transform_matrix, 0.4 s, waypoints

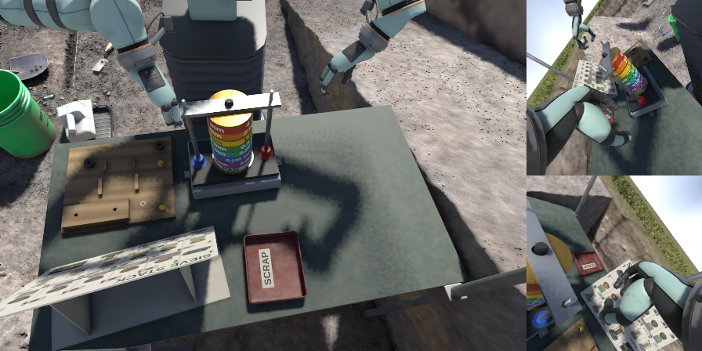R 493 -56 1058, 0 1 -100, 88 48 0, 14, tips 14 21 91, 14 58 91, 5 37 62. L 371 301 1022, 0 0 -100, -48 88 0, 42, tips 13 -12 104, 18 -67 105, 3 -67 105. Base. Camera 900 89 1587, -46 6 -89, 4 100 4
right matrix: -0.482 0.876 -0.005 0.493 0.876 0.482 0.005 -0.056 0.007 -0.001 -1.000 1.058; gripper: 0.014; thumb: 0.014 0.021 0.091; index: 0.014 0.058 0.091; middle: 0.005 0.037 0.062
left matrix: -0.880 -0.476 -0.001 0.371 -0.476 0.880 0.001 0.301 0.001 0.002 -1.000 1.022; gripper: 0.042; thumb: 0.013 -0.012 0.104; index: 0.018 -0.067 0.105; middle: 0.003 -0.067 0.105
base: 0.000 0.000 0.000

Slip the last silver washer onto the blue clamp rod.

right matrix: -0.316 0.949 -0.005 0.528 0.949 0.316 0.001 -0.153 0.002 -0.005 -1.000 1.000; thumb: 0.014 0.020 0.091
left matrix: -0.880 -0.476 -0.002 0.371 -0.476 0.880 0.003 0.301 0.000 0.003 -1.000 1.022; index: 0.018 -0.066 0.105
